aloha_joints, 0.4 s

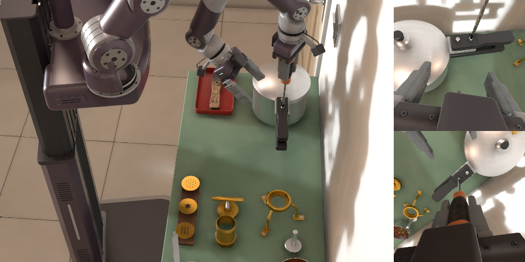R joints -14 39 26 73 0 41 -126, 512 -74 294, 0 0 -100, 64 77 0, 30. L joints -29 69 11 119 1 -66 0, 434 -12 176, 65 -35 -67, -47 -88 -1, 93. Torso joints 969. Base. Camera 185 -1315 1534, 4 65 -76, 100 -9 -2
[-0.500, 1.199, 0.186, 2.076, 0.011, -1.152, -0.005, 0.99, -0.252, 0.685, 0.459, 1.279, -0.004, 0.715, -2.191, 0.32, 0.969, 0.000, 0.000, 0.000]

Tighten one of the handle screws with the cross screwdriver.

[-0.499, 1.200, 0.185, 2.075, 0.010, -1.150, -0.005, 0.99, -0.251, 0.688, 0.460, 1.277, -0.001, 0.716, -1.361, 0.22, 0.969, 0.000, 0.000, 0.000]
